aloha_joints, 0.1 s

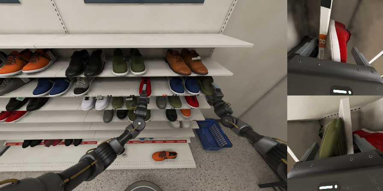R joints 34 52 -50 74 24 -9 -28, 731 -530 1049, 100 -8 3, 3 0 -100, 110. L joints 31 -7 -47 72 37 -12 -81, 724 -11 1045, 99 -13 9, -9 1 100, 110. Torso joints 827. Base. Head 0 42. Camera 133 -1 1530, 74 0 -67, 0 -100 0
[0.535, -0.118, -0.814, 1.254, 0.654, -0.212, -1.416, 1.00, 0.590, 0.903, -0.865, 1.287, 0.421, -0.149, -0.486, 1.00, 0.827, 0.000, 0.000, 0.000, -0.002, 0.733]

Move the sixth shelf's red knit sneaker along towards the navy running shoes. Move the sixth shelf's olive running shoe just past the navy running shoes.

[0.608, -0.139, -0.773, 1.167, 0.592, -0.269, -1.383, 1.00, 0.670, 0.837, -0.870, 1.164, 0.358, -0.111, -0.490, 1.00, 0.827, 0.000, 0.000, 0.000, 0.000, 0.733]
